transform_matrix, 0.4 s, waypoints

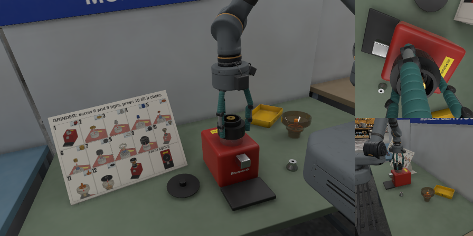R 424 187 189, 0 0 -100, 46 89 0, 82. Base. Camera -139 465 542, 88 -18 -44, -25 -96 -12
matrix: -0.887 0.462 -0.002 0.424 0.462 0.887 -0.004 0.187 0.000 -0.004 -1.000 0.189; gripper: 0.082
base: 0.000 0.000 0.000

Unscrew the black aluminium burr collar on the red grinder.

matrix: -0.943 -0.332 0.001 0.423 -0.332 0.943 -0.003 0.187 0.000 -0.004 -1.000 0.194; gripper: 0.074
